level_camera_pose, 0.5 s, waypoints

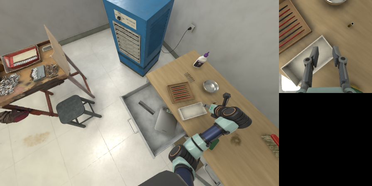R 470 626 144, 21 89 41, 93 -5 -36, 34. Base. Camera 868, 0 93 36, 100 0 0
R618656286521589541593495464034 B500500500

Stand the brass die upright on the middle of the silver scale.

R648665292519590539590500457033
